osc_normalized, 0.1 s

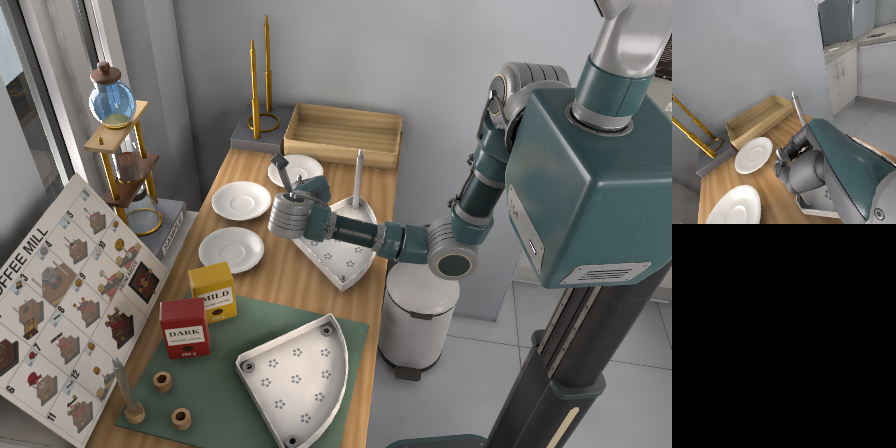R 394 -440 158, 32 -77 -55, -92 -39 1, 0, tips 16 38 122, 18 49 123, 5 55 125, -13 56 122, -28 52 110. Base. Camera 463 564 993, -12 -72 -69, -99 11 5

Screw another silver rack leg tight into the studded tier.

[-0.001, 0.004, -0.002, 0.005, 0.001, -0.071, 1.00, 0.000, 0.000, 0.000, 0.000, 0.000, 0.000, 0.000, 0.000, 0.000, 0.000, 0.000, 0.000, 0.000, 0.000, 0.000, 0.000, 0.000, 0.000]
